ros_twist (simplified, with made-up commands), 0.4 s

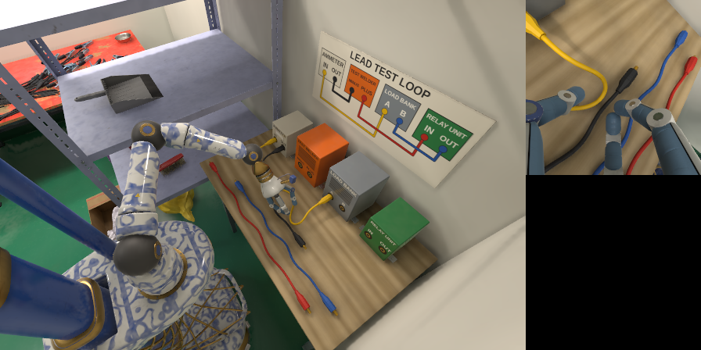R 524 -22 898, 16 -63 -76, -97 -26 1, 27, tips 0 -45 146, 8 5 147, -8 5 146. Base. Camera 246 -379 1708, 29 54 -79, 85 -52 -5

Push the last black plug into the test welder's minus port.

twist: {linear: {x: -0.041, y: -0.137, z: -0.081}, angular: {x: 0.00, y: -0.01, z: -0.57}}
gripper: {position: 0.027}
thumb: {thumb_x: 0.000, thumb_y: 0.000, thumb_z: 0.000}
index: {index_x: 0.000, index_y: 0.000, index_z: 0.000}
middle: {middle_x: 0.000, middle_y: 0.000, middle_z: 0.000}
cmd_vel: {linear: {x: 0.000, y: 0.000}, angular: {z: 0.000}}
